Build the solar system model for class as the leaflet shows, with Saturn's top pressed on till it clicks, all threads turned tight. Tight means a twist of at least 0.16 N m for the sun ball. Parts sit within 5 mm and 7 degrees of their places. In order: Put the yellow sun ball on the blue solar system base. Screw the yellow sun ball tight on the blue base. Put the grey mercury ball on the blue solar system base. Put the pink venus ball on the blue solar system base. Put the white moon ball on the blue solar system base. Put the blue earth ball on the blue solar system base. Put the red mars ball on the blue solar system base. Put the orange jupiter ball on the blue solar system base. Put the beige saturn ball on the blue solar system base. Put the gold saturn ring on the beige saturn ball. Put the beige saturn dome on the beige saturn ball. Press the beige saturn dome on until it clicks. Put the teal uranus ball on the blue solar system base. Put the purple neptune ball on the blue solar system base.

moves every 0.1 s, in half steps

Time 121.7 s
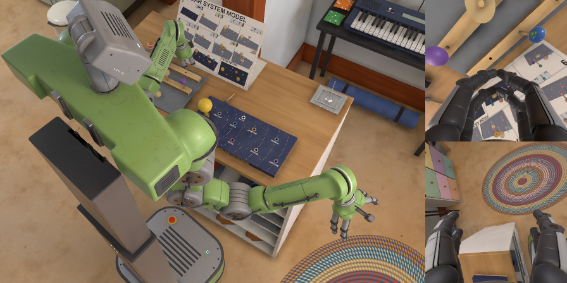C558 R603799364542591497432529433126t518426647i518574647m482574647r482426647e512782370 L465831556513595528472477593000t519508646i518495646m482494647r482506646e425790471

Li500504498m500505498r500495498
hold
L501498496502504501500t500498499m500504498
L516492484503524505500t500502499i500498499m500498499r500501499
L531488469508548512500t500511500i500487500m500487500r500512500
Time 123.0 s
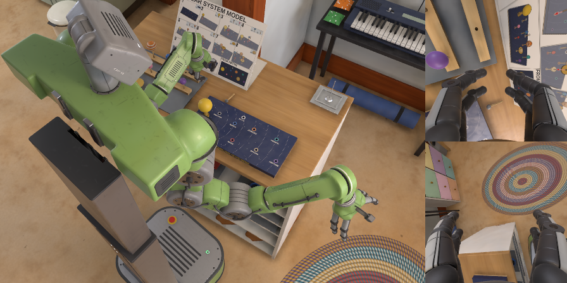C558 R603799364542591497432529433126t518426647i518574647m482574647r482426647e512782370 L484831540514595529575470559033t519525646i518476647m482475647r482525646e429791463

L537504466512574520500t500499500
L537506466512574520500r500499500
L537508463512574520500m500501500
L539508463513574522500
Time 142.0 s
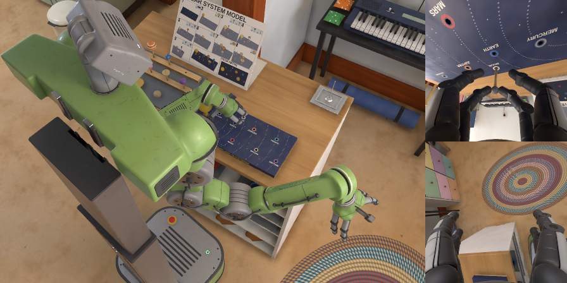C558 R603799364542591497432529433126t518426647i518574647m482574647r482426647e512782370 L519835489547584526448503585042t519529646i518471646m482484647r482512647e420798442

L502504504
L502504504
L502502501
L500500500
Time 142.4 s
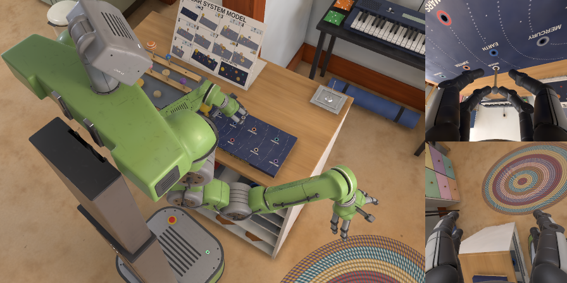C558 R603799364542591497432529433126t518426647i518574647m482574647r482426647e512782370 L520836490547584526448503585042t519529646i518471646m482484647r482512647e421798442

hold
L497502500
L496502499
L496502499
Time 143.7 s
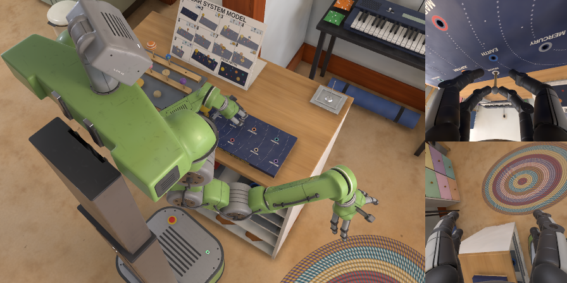C558 R603799364542591497432529433126t518426647i518574647m482574647r482426647e512782370 L519839490547584526448503585042t519529646i518471646m482484647r482512647e420799442

L497508500
L497506500
L497504500
hold
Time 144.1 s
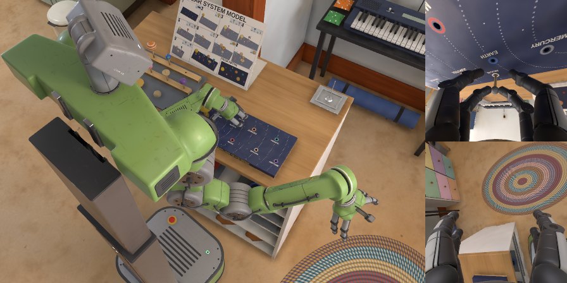C558 R603799364542591497432529433126t518426647i518574647m482574647r482426647e512782370 L520841490547584526448503585042t519529646i518471646m482484647r482512647e420799442

hold
Lt500498500i500502500m500502499r500499499
Lt500496500i500504500
Lt500496500
Lt500496500i500504500m500502499r500499499
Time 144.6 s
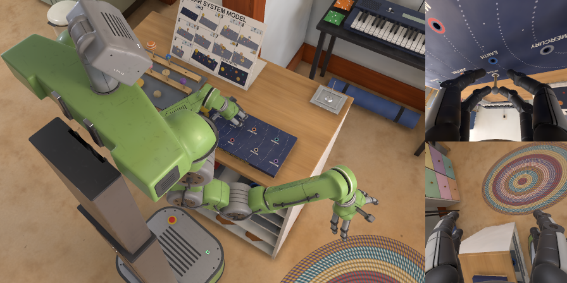C558 R603799364542591497432529433126t518426647i518574647m482574647r482426647e512782370 L519841490547584526448503585034t519525646i518475646m482484647r482513647e420799442

Lt500497500i500503500m500493499r500510500
L497496500m500492499r500512499
L494488498m500492500r500511500
L493478496500502500500m500497500r500504500
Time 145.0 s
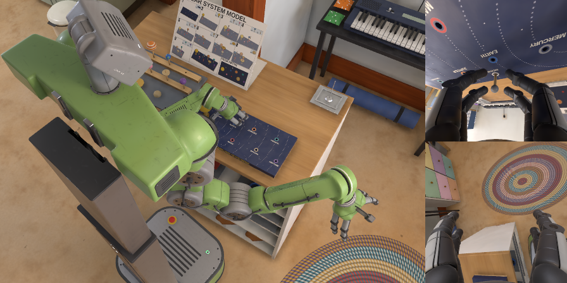C558 R603799364542591497432529433126t518426647i518574647m482574647r482426647e512782370 L519839489547584526448503585030t519523646i518477646m482477646r482524646e420799442

L491474495505510504500
L491474498509518508500m500501500r500498500
L494480498512526510500
L496484499512530510500
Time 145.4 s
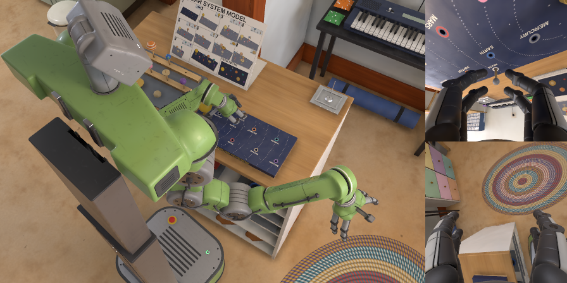C558 R603799364542591497432529433126t518426647i518574647m482574647r482426647e512782370 L518835489546585525461494592029t519523646i518477646m482477646r482523646e420798442

L497488497514530512500
L498488499515530510500
L500488497515532510500
L500490497514532512500
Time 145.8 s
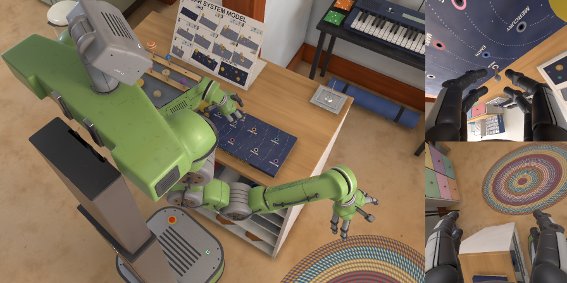C558 R603799364542591497432529433126t518426647i518574647m482574647r482426647e512782370 L518833488545586523483482597029t519523646i518477646m482477646r482522646e421798443

L501492496514532512500
L503490497514532509500
L501490498514532509500
L501490498512532510500
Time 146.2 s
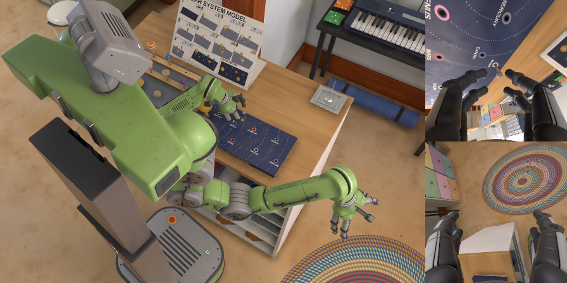C558 R603799364542591497432529433126t518426647i518574647m482574647r482426647e512782370 L519831488544587522508472596029t519523646i518477646m482477646r482522646e423797444

L500492497514532512500
L501490498514532509500
L503490497514532509500
L503490497514532509500
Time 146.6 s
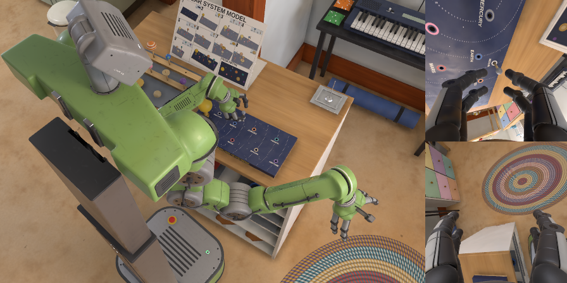C558 R603799364542591497432529433126t518426647i518574647m482574647r482426647e512782370 L520829487542588520532465588029t519523646i518477646m482477646r482522646e425796444

L503490497512532510500
L503490497512532510500
L504492495514532509500
L507494495512532508500
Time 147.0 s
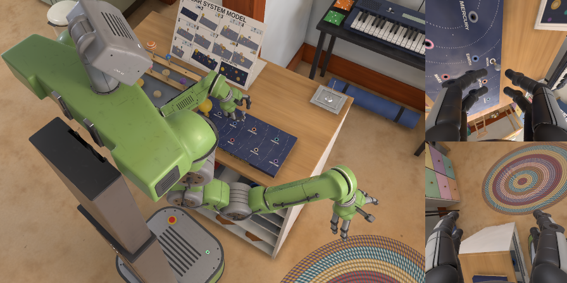C558 R603799364542591497432529433126t518426647i518574647m482574647r482426647e512782370 L521828486541589519553460574029t519523646i518477646m482477646r482522646e428795445

L507502498510526506500
L507512501506518505500
L503512503503510503500
L500506503
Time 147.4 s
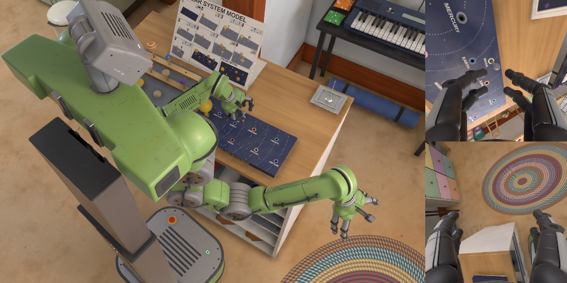C558 R603799364542591497432529433126t518426647i518574647m482574647r482426647e512782370 L523830487540590518563459566029t519523646i518477646m482477646r482522646e429794446

hold
hold
hold
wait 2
L506516502r500501500
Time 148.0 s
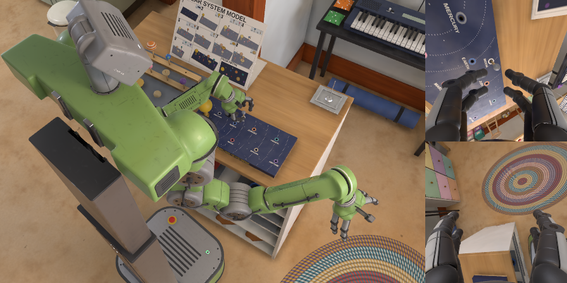C558 R603799364542591497432529433126t518426647i518574647m482574647r482426647e512782370 L523830487540590518563459566029t519523646i518477646m482477646r482522646e429794446

L513532506
L513534506
L510526506
L505518504
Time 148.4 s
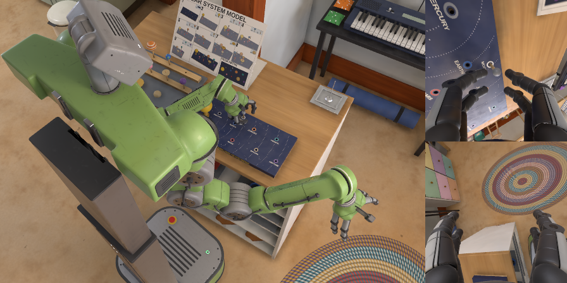C558 R603799364542591497432529433126t518426647i518574647m482574647r482426647e512782370 L526837488540590518563459566029t519523646i518477646m482477646r482523646e431795447

L502508501
hold
L497500500
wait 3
Lt500496500i500504500m500504500r500496500
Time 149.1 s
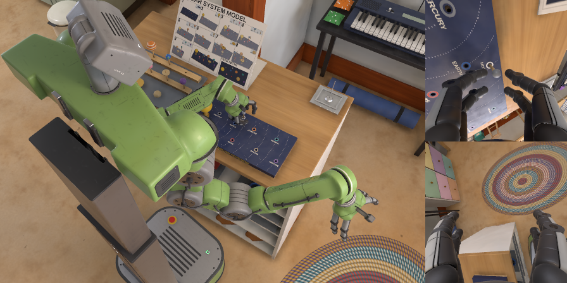C558 R603799364542591497432529433126t518426647i518574647m482574647r482426647e512782370 L526838488540590518563459566029t519523646i518477646m482477646r482523646e431795447

hold
Lt500496500m500504500r500496500
Lt500496500i500504500m500505500r500496500
Lt500496500i500504500r500496500
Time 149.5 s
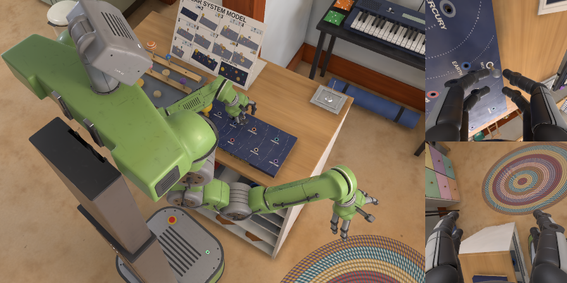C558 R603799364542591497432529433126t518426647i518574647m482574647r482426647e512782370 L526838488540590518563459566021t519518646i518481646m482482646r482519646e431795447

Lt500496500i500504500m500505500r500496500
Lt500496500i500504500m500505500r500496500
Lt500496500i500504500m500505500r500496500
Lt500501500i500499500m500505500r500496500
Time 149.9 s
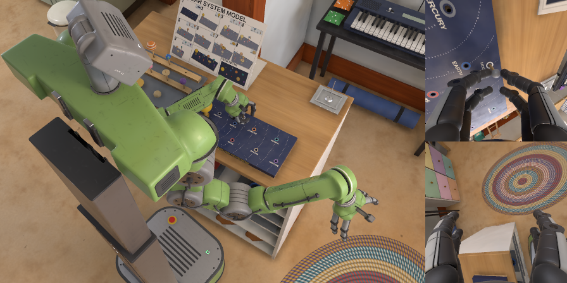C558 R603799364542591497432529433126t518426647i518574647m482574647r482426647e512782370 L526838488540590518563459566014t519514647i518484646m482487646r482515646e431795447

Lm500505500r500496500
Lm500505500r500496500
Lm500505500r500496500
Lm500504500r500496500
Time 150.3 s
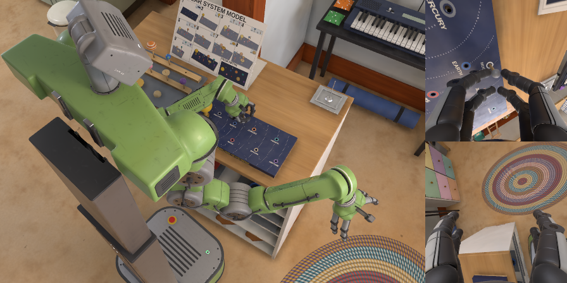C558 R603799364542591497432529433126t518426647i518574647m482574647r482426647e512782370 L526838488540590518563459566016t519515646i518483646m482493647r482510646e431795447

Lm500503500r500495500
Lr500495500
Lt500494498i500508497m500509496r500492496
Lt500498500i500502500m500502499r500497499
Lt499500500i500499500m500502499
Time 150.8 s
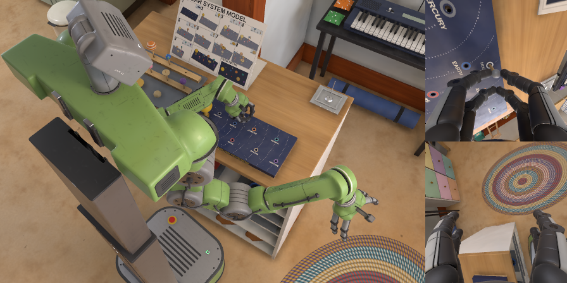C558 R603799364542591497432529433126t518426647i518574647m482574647r482426647e512782370 L526838488540590518563459566014t519514646i518484646m482494647r482507647e431795447

Lt500495498i500508497m500511495r500489495
Lt500489495i500517493m500519490r500481490
Lt500485493i500522490m500524486r500476487
Li500520491
